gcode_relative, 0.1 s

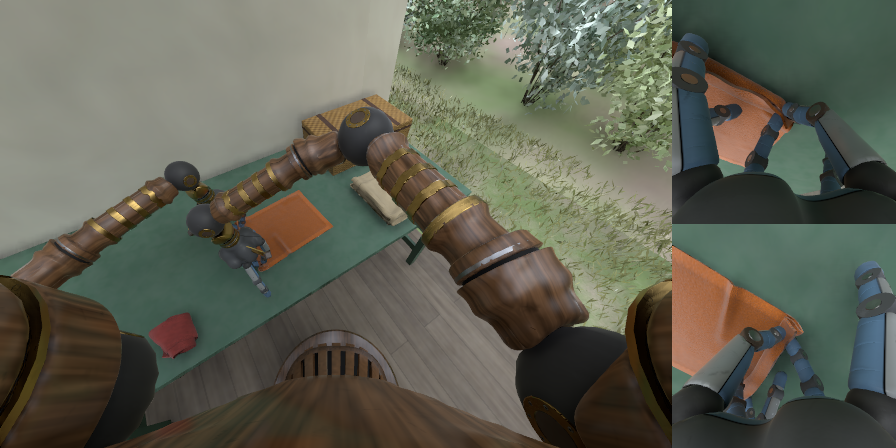R 431 270 831, 7 -16 -98, -38 91 -18, 3, tips 0 -10 180, 121 0 175, 0 12 180, -124 0 174. L 579 386 831, 7 -16 -99, -39 91 -17, 2, tips 0 10 180, 125 0 173, 0 -12 180, -127 0 172. Base. Head 0 56. Camera 107 5 1553, 55 0 -83, 1 -100 0

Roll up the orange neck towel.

T1 G91 G1 X1.7 Y-1.2 Z3.0 A2.8 B1.2 C0.0 S0.0
T2 G91 G1 X0.3 Y-1.8 Z3.1 A3.1 B1.3 C0.1 S0.0
